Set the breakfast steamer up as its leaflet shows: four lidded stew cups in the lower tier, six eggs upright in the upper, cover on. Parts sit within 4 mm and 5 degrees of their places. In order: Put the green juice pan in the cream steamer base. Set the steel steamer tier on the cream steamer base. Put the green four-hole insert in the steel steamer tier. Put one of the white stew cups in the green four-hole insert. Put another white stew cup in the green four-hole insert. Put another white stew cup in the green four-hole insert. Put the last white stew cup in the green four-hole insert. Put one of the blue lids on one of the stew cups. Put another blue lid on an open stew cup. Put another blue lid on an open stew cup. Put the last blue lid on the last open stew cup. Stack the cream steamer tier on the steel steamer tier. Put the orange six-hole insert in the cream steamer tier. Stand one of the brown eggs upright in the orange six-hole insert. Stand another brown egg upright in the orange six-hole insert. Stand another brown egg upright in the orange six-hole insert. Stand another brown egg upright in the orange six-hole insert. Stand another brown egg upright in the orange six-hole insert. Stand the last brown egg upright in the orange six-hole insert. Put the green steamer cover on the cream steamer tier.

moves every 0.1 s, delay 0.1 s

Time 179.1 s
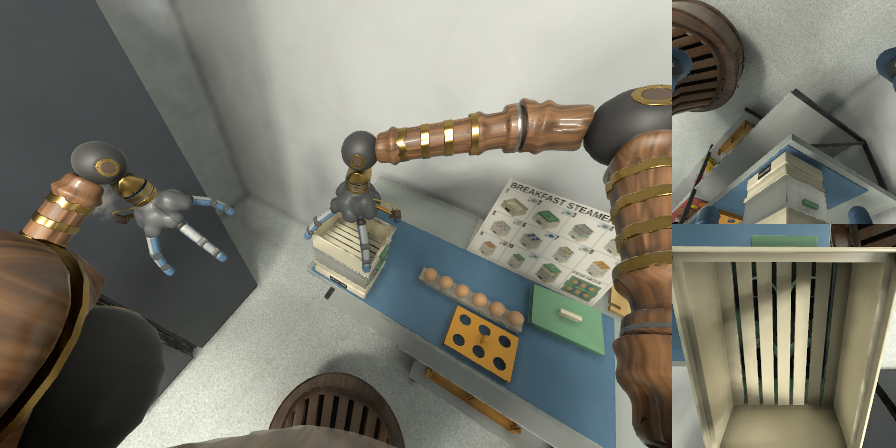C553 R512656362500600500402500480195t500365661i635500663m500635663r365500663e606553328 L405650351527596503425520563195t500610679i610500679m500390679r390500679e344620260

R501488498
hold
hold
hold
R504487497t500506505i494500503m500494503r506500503e501491498
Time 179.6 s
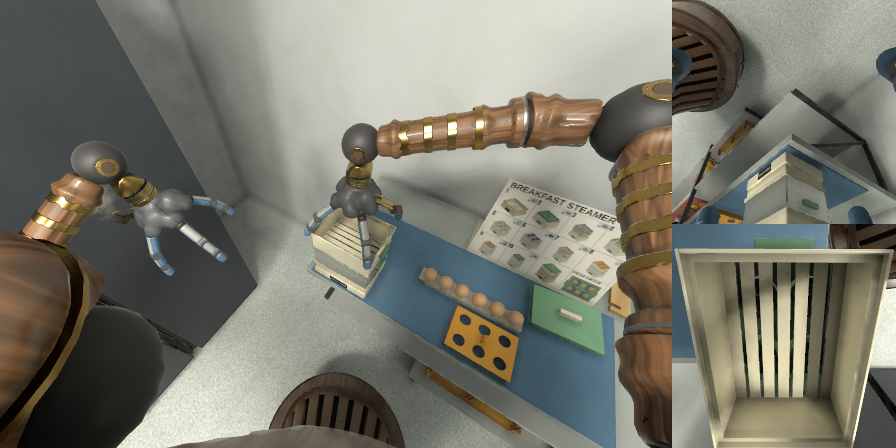C553 R513652362500600500402500480195t500365661i635500663m500635663r365500663e606551328 L405650351527596503425520563195t500610679i610500679m500390679r390500679e344620261

R509475493t500512509i488500507m500488507r512500507e507483494
R521472485t500512510i487500508m500488508r513500508e519481487
R534476477t500511508i490500507m500490507r510500507e532481479
R545483470t500509507i488500508m500489508r511500508e541484472
R552492466t500509506i489500508m500486508r512500508e544490468
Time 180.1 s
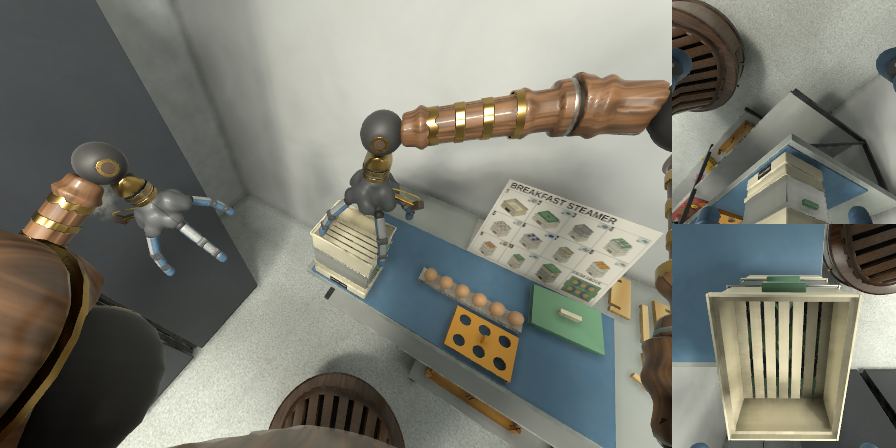C553 R523641355500600501402500480195t500380673i622500672m500622672r378500672e616542321 L405651350527596503425520563195t500610679i610500679m500390679r390500679e345620260

R553499465t500509505i488500506m500486506r513500506e546494464
R553501465t500509503i487500503m500486503r514500503e544495461
R553503465t500508501i486500501m500489501r513500501e542496458
R553505465t500506500i489500500m500488500r511500500e541497454
R553508465t500504500i488500500m500488500r512500500e538498451
